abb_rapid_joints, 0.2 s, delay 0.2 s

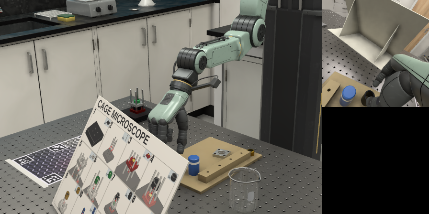R joints -10 14 79 0 -53 16, 686 140 70, 4 17 -98, 100 -4 4, 15, tips 19 32 149, 20 80 150, 8 52 89, -13 49 79. Torso joints 767. Camera 1519 1018 660, -63 -69 -36, -73 68 -3
MoveAbsJ [-10.3,14.5,78.6,-0.2,-53.0,15.9], vmax, fine, tool0;
g_MoveTo 15.0;
Set_thumb [19.4,32.2,148.8];
Set_index [20.4,80.5,150.1];
Set_middle [8.0,52.2,89.2];
Set_ring [-13.3,48.5,79.2];
Set_torso [766.8];

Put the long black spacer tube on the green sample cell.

MoveAbsJ [-10.3,14.6,75.8,-0.1,-50.3,15.9], vmax, fine, tool0;
g_MoveTo 24.7;
Set_thumb [19.4,25.2,148.8];
Set_index [19.4,86.5,150.1];
Set_middle [7.5,51.7,88.5];
Set_ring [-13.3,48.5,79.3];
